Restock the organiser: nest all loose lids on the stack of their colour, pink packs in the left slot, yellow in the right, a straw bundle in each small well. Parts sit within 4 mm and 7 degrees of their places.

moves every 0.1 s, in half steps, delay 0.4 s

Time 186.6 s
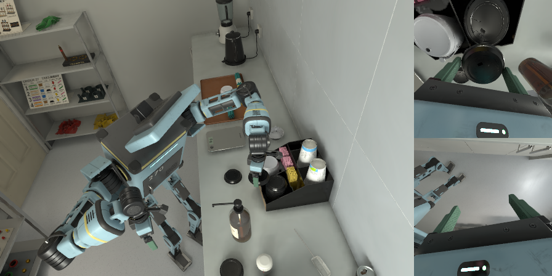C545 R417736368501600501533500406110e349711345 L525759441499600500473500404094e522702519

L518498498500492500500
L506500499500498500500
hold
hold
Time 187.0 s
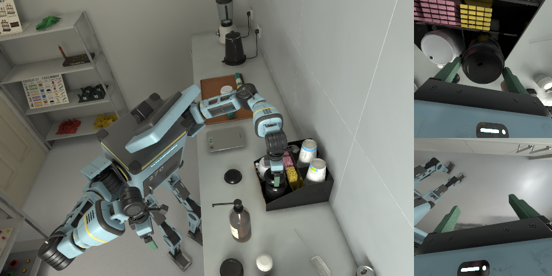C545 R417736368501600501533500406110e349711345 L540756438500600500500500400094e521701513

L498508500
L500516500
L500526500
L500532500
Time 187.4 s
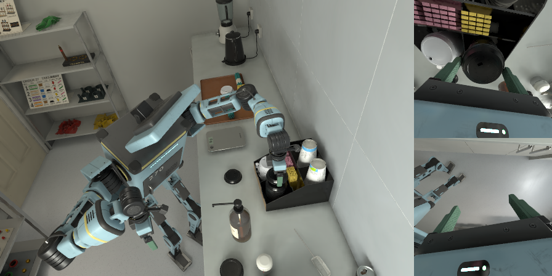C545 R417736368501600501533500406110e349711345 L542756438500600500503500400094e521701512

L500534498
L500532498
L500528500
L500518500
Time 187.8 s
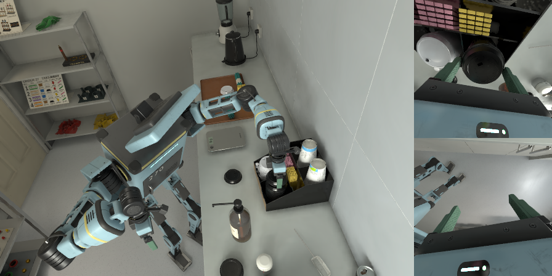C545 R417736368501600501533500406110e349711345 L542760437500600500503500400094e521703512

L500512500
L500508500500500500510
L500504502500500500507
hold
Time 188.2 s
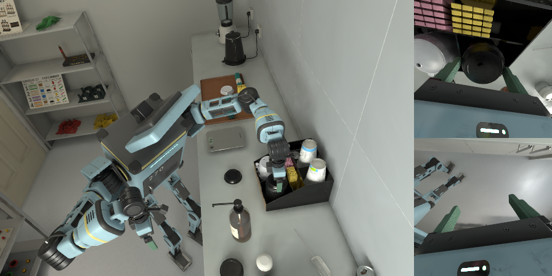C545 R417736368501600501533500406110e349711345 L542766437500600500502500400094e522706512

hold
hold
hold
L502492498
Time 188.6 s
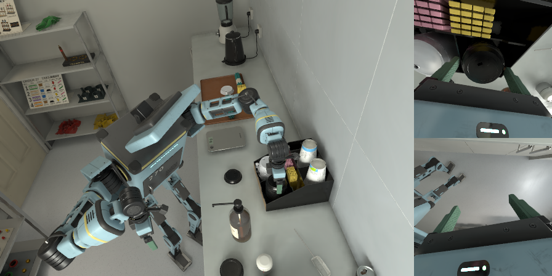C545 R417736368501600501533500406110e349711345 L542768437500600500502500400101e523707512

L500482500
L491470505500504502500
L478462514500506502500
L459466528502512504500e496480534
L437478542503520508505e497484548
L420502554503524510500e500496556
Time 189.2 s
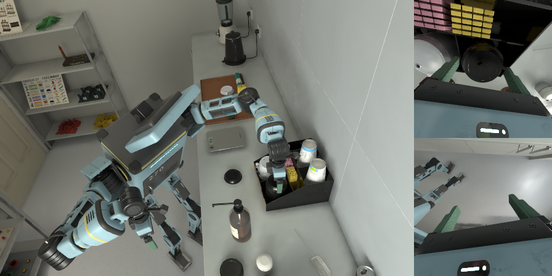C545 R417736368501600501533500406110e349711345 L542766437500600500502500400101e522706512

L407522561503528510503e502508561
L405538564503528510500e502516559
L405550564505528513500e502524553
L405556562505528513500e502526540
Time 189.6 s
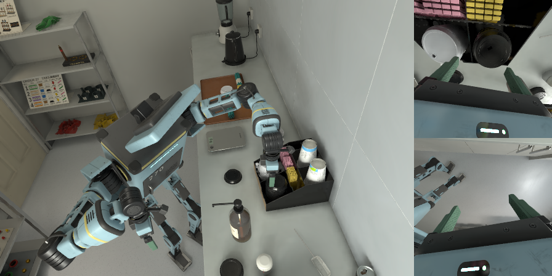C545 R417736368501600501533500406110e349711345 L534759443497600501493501400106e522703519

L409560559503528512500e502530538
L418552552501524512500e501526530
L429546547501520510500e500520522
L450532533501514508500
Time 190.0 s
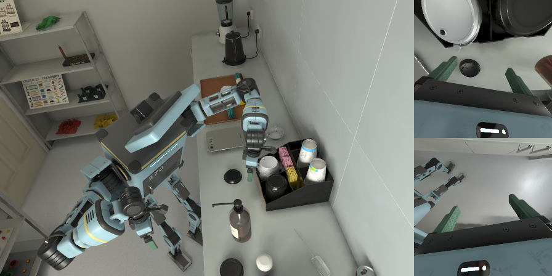C545 R417736368501600501533500406110e349711345 L514766457490599505472502404109e522706532

L468522521501508506500
L485510508
L496502502500502500500
L500500500
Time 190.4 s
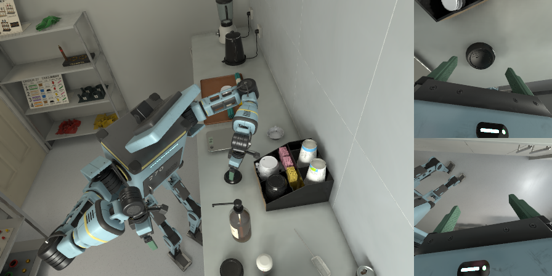C545 R417736368501600501533500406110e349711345 L496778469484598508455500411109e522711538

hold
L500502500500500500497
L502506500500500500496
L502514502
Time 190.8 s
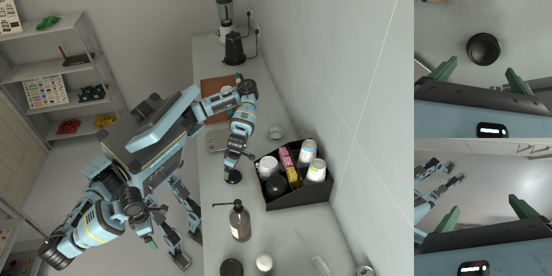C545 R417736368501600501533500406110e349711345 L492781471482598510451500413109e523712539

L500526502
L500536502
L502540502
L502538502
